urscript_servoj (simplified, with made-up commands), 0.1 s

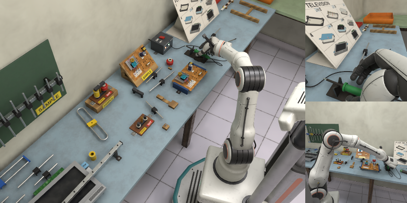R joints 71 17 104 13 12 31, 359 -660 59, 58 -16 -80, -28 -96 -1, 41, tips 21 35 177, 34 98 178, 9 97 178, -14 57 94, -31 56 84. Torso joints 270. Base. Camera 248 737 1257, 18 -60 -78, -96 -29 1
servoj([1.2341, 0.2882, 1.8067, 0.2268, 0.2038, 0.5415])
rq_move(179)
set_thumb([0.021, 0.035, 0.177])
set_index([0.034, 0.098, 0.178])
set_middle([0.009, 0.097, 0.178])
set_ring([-0.014, 0.057, 0.094])
set_little([-0.031, 0.056, 0.084])
set_torso([0.270])
set_base([0.000, 0.000, 0.0000])

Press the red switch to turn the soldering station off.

servoj([1.2378, 0.2576, 1.7862, 0.1641, 0.2603, 0.5747])
set_thumb([0.022, 0.036, 0.177])
set_little([-0.030, 0.056, 0.084])
